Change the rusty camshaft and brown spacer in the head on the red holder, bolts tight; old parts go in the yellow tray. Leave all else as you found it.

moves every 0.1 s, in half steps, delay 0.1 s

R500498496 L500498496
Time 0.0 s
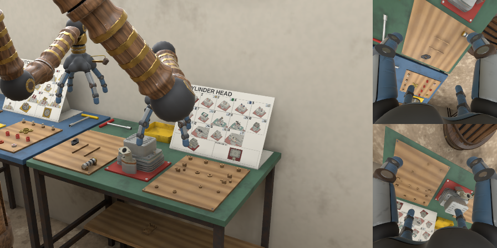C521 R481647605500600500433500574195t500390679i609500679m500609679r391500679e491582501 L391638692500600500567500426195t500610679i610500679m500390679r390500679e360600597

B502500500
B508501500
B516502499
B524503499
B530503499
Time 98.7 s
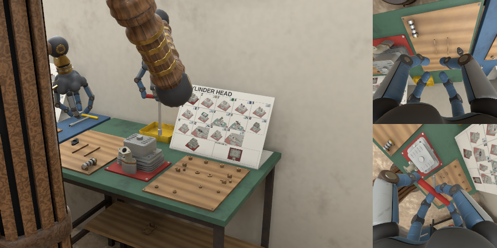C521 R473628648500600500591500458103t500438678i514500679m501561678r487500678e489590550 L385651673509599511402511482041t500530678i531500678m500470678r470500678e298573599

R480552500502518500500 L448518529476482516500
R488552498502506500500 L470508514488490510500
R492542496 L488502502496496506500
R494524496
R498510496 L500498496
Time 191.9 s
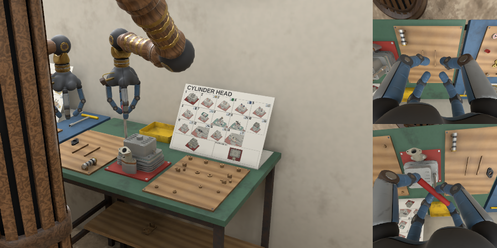C521 R438645662500600500460500592103t500439678i515500678m500561678r487500678e494568574 L377654677500600500404500472042t500531679i531500679m500470679r469500679e302576604

R500496498500400500500
R500496496500400500500e514468520
R500496496500400502500
R500496496500402502500
R500496496500402500500
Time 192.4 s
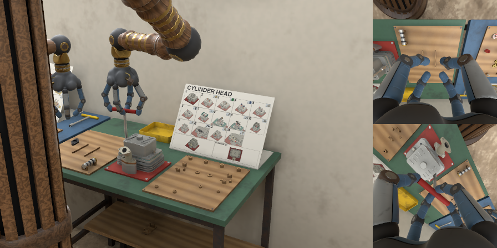C521 R438645662500600500402500520103t500439678i515500678m500561678r487500678e499561577 L377654677500600500404500472042t500531679i531500679m500470679r469500679e302576604

R500496496500404500500e508468518
R500496496500404502500
R500496498500404502500
R500496498500404500500
R500496496500404500500e502468520
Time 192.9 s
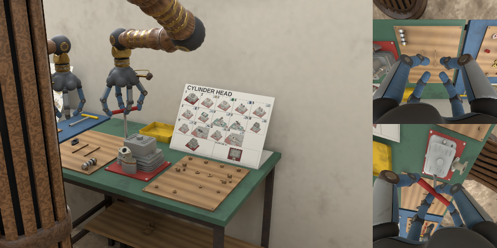C521 R439645662500600500426500433103t500439678i515500678m500561678r487500678e501554581 L377654677500600500404500472042t500531679i531500679m500470679r469500679e302576604

R500496496500404502500e504460524
R500496496500404502500
R500496496500404500500e500448526
R500496498500420500500e497426536
R502494498
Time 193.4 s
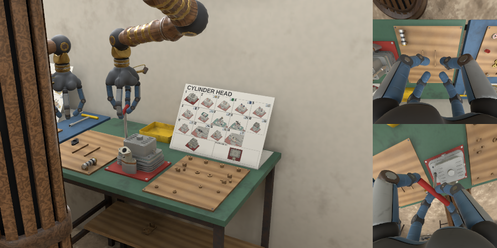C521 R438645662500600500506500400103t500439678i515500678m500561678r487500678e503540588 L377653677500600500404500472042t500531679i531500679m500470679r469500679e302576604

R502492498500502502500
R500488496
R500484496500518500500
R500488496500552500500e492548484
R498494496500584500500e485592462
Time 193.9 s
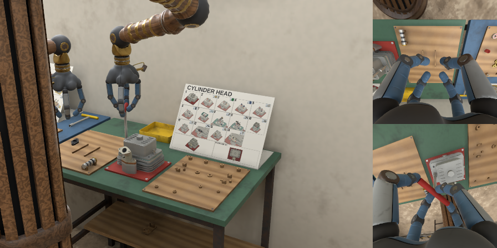C521 R438642662500600500487500401103t500439678i515500678m500561678r487500678e504543586 L377654677500600500404500472042t500531679i531500679m500470679r469500679e302576604

R500498494500598500500
R502498496500598498500
R500498498500596498500
R498500496500594500500
R500498496500596500500
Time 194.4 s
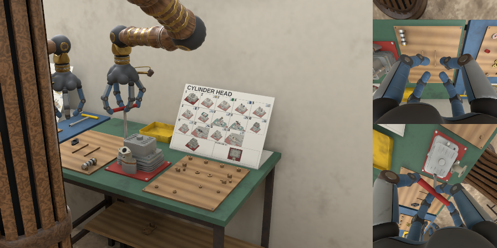C521 R438642662499600500413499451103t500439678i515500678m500561678r487500678e501557580 L377654677500600500404500472042t500531679i531500679m500470679r469500679e302576604

R500498496500598498500
R498498496500598498500e480520494
R498498496500598500500
R500498496500600500500
R500498496500600498500e480522492
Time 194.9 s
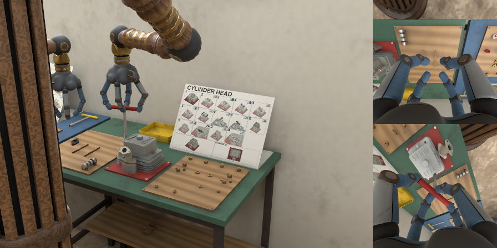C521 R438642662499600500410500543103t500439678i515500678m500561678r487500678e497564576 L377654677500600500404500472042t500531679i531500679m500470679r469500679e302576604

R500498498500598498500
R500498498500598500500
R500498496500600500500e478520490
R498498496502600498500
R500498498502598498500
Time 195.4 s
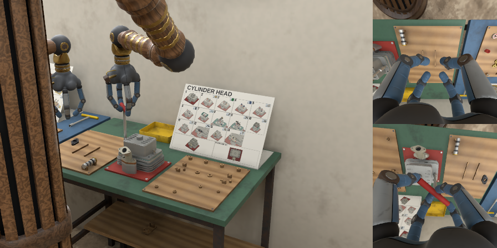C521 R438642662500600500484500599103t500439678i515500678m500561678r487500678e492571572 L377654677500600500404500472042t500531679i531500679m500470679r469500679e302576604

R500500496500598500500
R500498496500598500500e476516492
R500498498502600498500
R502498498502600498500
R500498496500598500500e474516494
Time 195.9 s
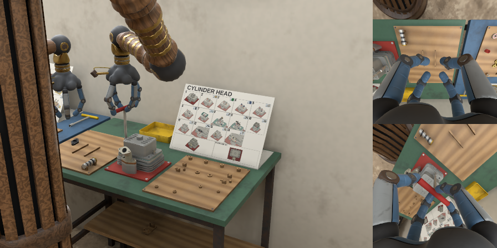C521 R439643663500600500572500569103t500439678i515500678m500561678r487500678e485577569 L377654677500600500404500472042t500531679i531500679m500470679r469500679e302576604

R500496496500598500500
R500496496500600498500
R500498496500600498500e474510494
R500498496502598498500
R500498496502596498500
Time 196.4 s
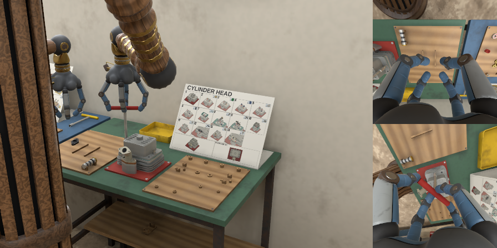C521 R439643663500600499598500481103t500439678i515500678m500561678r487500678e478582566 L377654677500600500404500472042t500531679i531500679m500470679r469500679e302576604

R498500496502568500500
R500502496500528500500
R500504496
R500508498
hold
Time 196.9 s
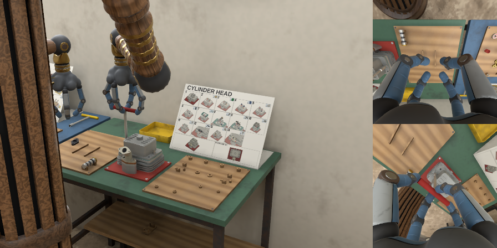C521 R439644662500600499587500451103t500439678i515500678m500561678r487500678e475583565 L377654677500600500404500472042t500531679i531500679m500470679r469500679e302576604

R500500496
hold
hold
R500496498502456500500e514488510
R500498498502414500500
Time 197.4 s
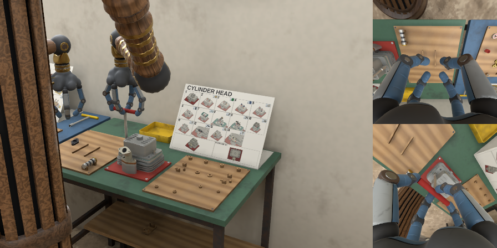C521 R438645662500600500593500464103t500439678i515500678m500561678r487500678e476583565 L377654677500600500404500472042t500531679i531500679m500470679r469500679e302576604

R502496498500400500500
R500496496500398500500
R500496496500398500500e526478518
R500496496498400500500
R502496498498400502500
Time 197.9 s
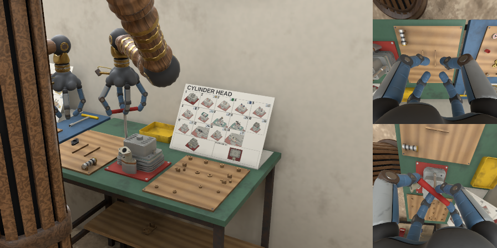C521 R439645662501600500582500557103t500439678i515500678m500561678r487500678e483578568 L377654677500600500404500472042t500531679i531500679m500470679r469500679e302576604

R500496498500400502500e524476518
R500496498500400500500
R500496498500400500500
R500496498500400502500e520474518
R500496496500398502500
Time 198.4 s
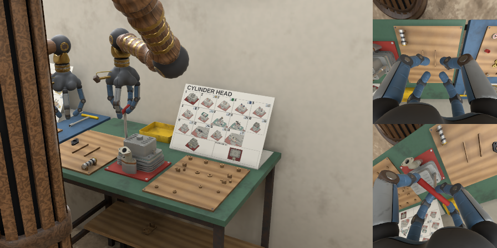C521 R439645663500600500499500600103t500439678i515500678m500561678r487500678e490572571 L377654677500600500404500472042t500531679i531500679m500470679r469500679e302576604

R500496496500398500500
R500496496500400500500e518470520
R498496496500400502500t501530491i463499471m501459486r533500475
R500496496500400502500
R500496498500400500500t501529492e512468520
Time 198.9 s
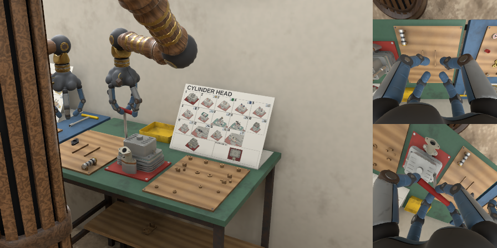C521 R438645662500600500416500555103t500439678i515499678m500561678r487500678e496566575 L377654677500600500404500472042t500531679i531500679m500470679r469500679e302576604

R500496498500402500500
R500496496500404500500
R500496496500404502500
R500496496500404502500e508470518
R500496496500404500500
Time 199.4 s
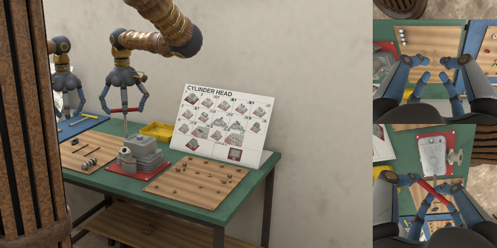C521 R439645662500600500407500464103t500439678i515499678m500561678r487500678e500558579 L377654677500600500404500472042t500531679i531500679m500470679r469500679e302576604

R500496496500404500500
R500496496500404500500
R500496498500404502500e504470518
R500496496500404500500e504458524
R500496496500404500500e504438532
